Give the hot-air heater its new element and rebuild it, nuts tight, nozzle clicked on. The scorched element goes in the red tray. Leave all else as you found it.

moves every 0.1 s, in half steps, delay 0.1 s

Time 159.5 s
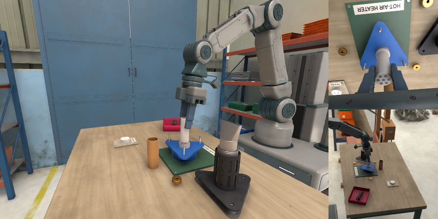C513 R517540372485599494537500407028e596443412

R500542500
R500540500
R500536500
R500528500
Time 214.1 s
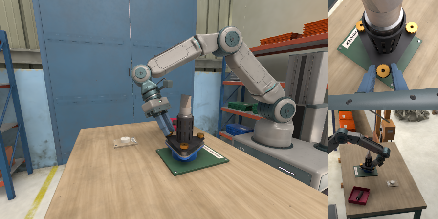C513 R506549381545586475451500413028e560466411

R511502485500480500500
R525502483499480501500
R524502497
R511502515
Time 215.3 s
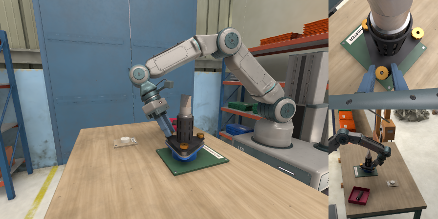C513 R508550380548586482464500407029e559467409

R474498528
R447500528
R453500513
R482502489
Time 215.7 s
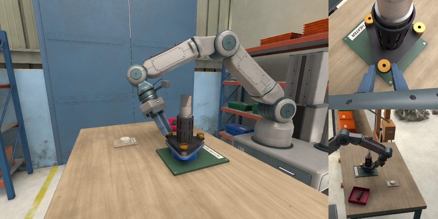C513 R503549384548586481464500407028e557469410

R527500470
R554500470
R549498486
R518498511
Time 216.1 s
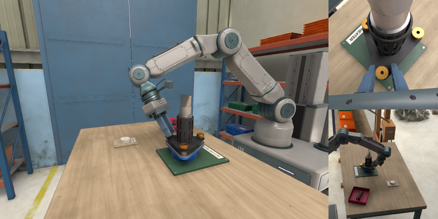C513 R508550380548586482464500407029e559467409

R474500528
R446502530
R453502513
R481500488
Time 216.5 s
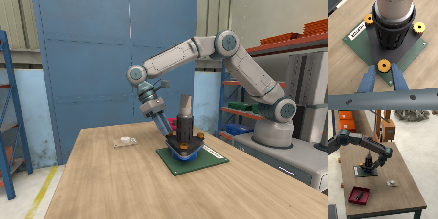C513 R502550384548585481464500407028e556471410

R527498470
R555500472
R550500487
R518500511
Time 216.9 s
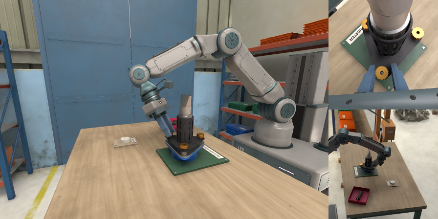C513 R509550380548586482464500407028e560466409

R473500530
R446500530
R454500512
R482500486
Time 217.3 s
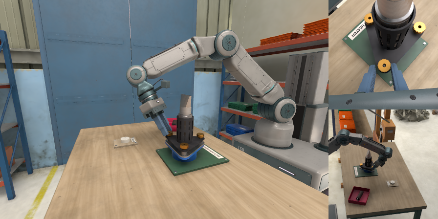C513 R502550384548586481464500407028e557469410

R526500469
R551500473
R546500488e531466507
R519498512e513484515
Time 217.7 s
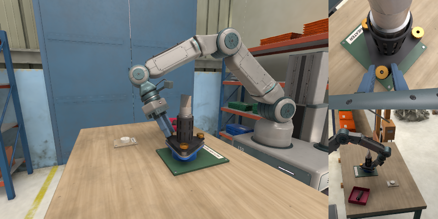C513 R508550380548586482464500407029e559468409

R479498527
R455500524
R460500509
R487500485
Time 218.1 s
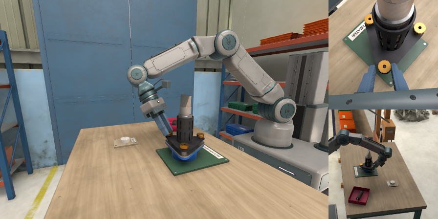C513 R503550383548586481464500407029e557469411

R523500472
R545500476
R540500491
R516498512
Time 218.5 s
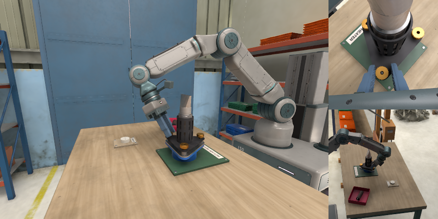C513 R509550380548586482464500407028e560466410

R479500527
R455500524
R460500509
R484500485
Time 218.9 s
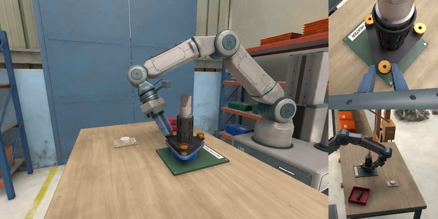C513 R503550384548586481464500407029e557469411

R523500472
R547500474
R544500490
R521500511
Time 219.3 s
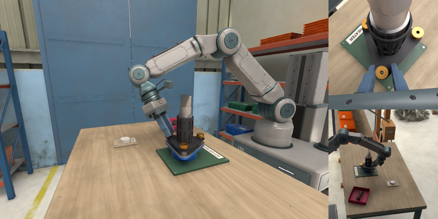C513 R508550380548586482464500407029e559467410

R493500522
R479500516
R478500509
R486500499
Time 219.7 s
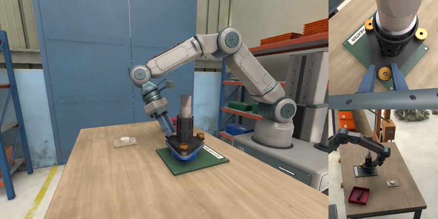C513 R507550382548586481464500407029e559467410

R493498495
hold
R500500500
R501500499500500500483
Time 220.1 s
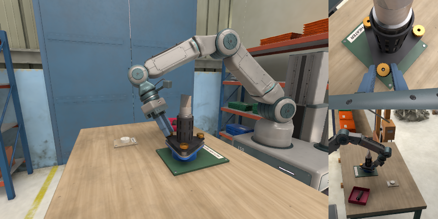C513 R506550382548586481464500407028e558468410

hold
hold
hold
R500500500500502500500
R500500500500516500500
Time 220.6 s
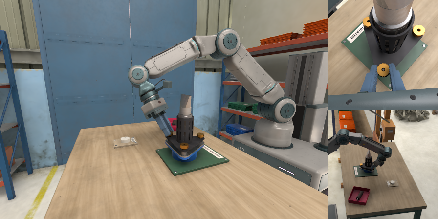C513 R506550382548586481464500407022e558468410

R500500500500532500500
R499500499500540500500
R500500497500540500500
R500500497500540500500
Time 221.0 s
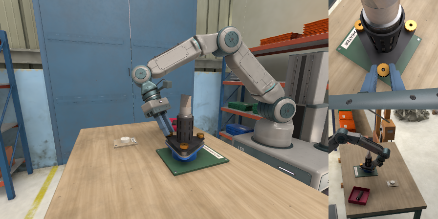C513 R506550382543586472445500417022e560466412

R499500499500538500500
R500500500500526500500
hold
hold
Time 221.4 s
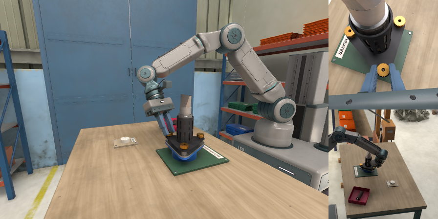C513 R506550382536586464429500430022e564462413

R500500500500504500515
hold
hold
R500500500
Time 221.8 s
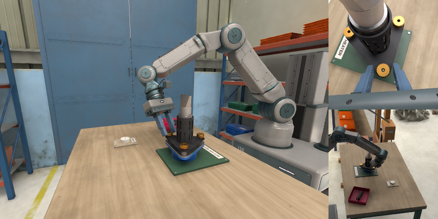C513 R506550381536586463428500431037e564462414

R500496500
R497484503501500501500
R494466508504500504500
R489444521507500507500
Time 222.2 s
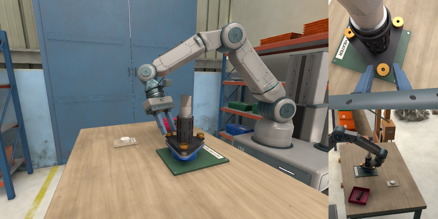C513 R505548382535586464428500431037e565461414

R487426533512500511540
R486416553516500515540
R485414564517498517523
R486420566516500515500
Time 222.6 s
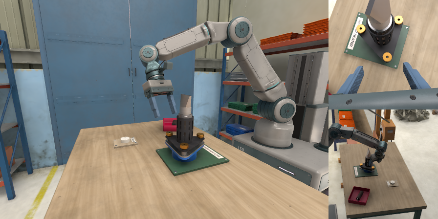C513 R502532391527592472428500431080e571456414

R487432557515500514500
R491448543511500509500
R494466529
R498484515501500501500
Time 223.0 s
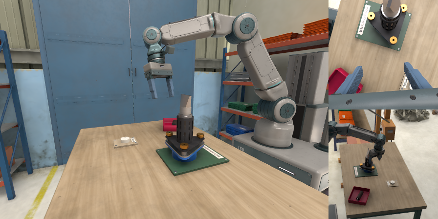C513 R500518402519596480428500431080e576452416

hold
hold
hold
hold
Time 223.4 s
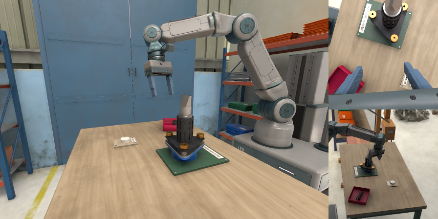C513 R500517403518596481428500431080e577452416

hold
hold
hold
hold
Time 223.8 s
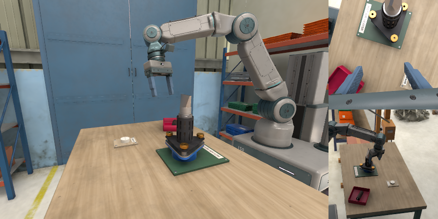C513 R500517403518596481428500431080e577452416

hold
hold
hold
hold
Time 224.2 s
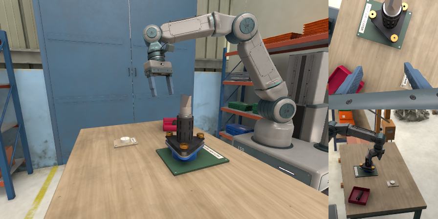C513 R500517403518596481428500431080e577452416

done
